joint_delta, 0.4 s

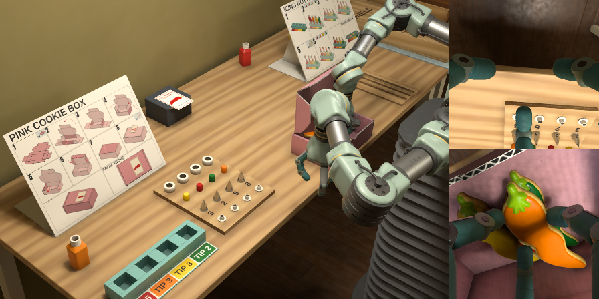R joints 105 -2 -114 98 -103 76 -142, 430 80 45, 8 0 -100, 81 59 6, 44, tips 0 -29 146, 28 16 147, -24 15 146. L joints 92 91 -77 135 -123 126 127, 279 410 140, 0 0 -100, -58 81 0, 59, tips 0 38 139, 32 -19 139, -32 -19 139. Torso joints 308. Base. Camera -294 1496 1123, 52 -62 -59, -77 -64 1

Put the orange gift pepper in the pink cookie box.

R481496487500481485516485t500506498i490490496m503500499 L500500500500500500500501t500499500i500500500m500500499 B500500500
